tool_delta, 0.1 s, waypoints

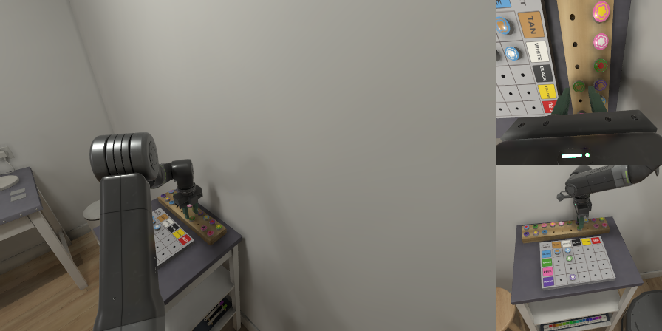R -249 616 671, 0 100 0, 66 0 75, 35. Camera 685, 0 49 87, 100 0 0

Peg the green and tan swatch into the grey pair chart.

R500500504500500501500
